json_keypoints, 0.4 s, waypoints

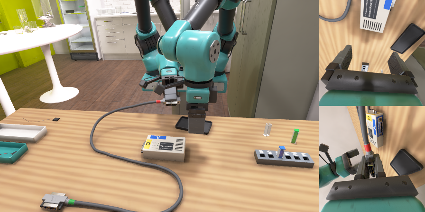R 616 -13 113, 87 14 -47, -47 -4 -88, 16. L 746 72 124, 1 0 -100, -100 1 -1, 94. Camera 1245 63 434, -86 -16 -48, -16 99 -5
{"right": {"points": [511.0, -30.4, 168.6, 624.2, -12.8, 128.6, 607.3, -14.1, 96.5]}, "left": {"points": [745.6, 72.6, 244.4, 689.5, 72.7, 124.0, 803.2, 71.4, 124.8]}}

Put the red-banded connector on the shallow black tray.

{"right": {"points": [515.6, 31.4, 166.3, 609.1, 34.7, 90.4, 595.2, 34.7, 75.9]}, "left": {"points": [738.5, 136.7, 272.7, 682.2, 136.5, 152.4, 795.9, 135.3, 152.9]}}
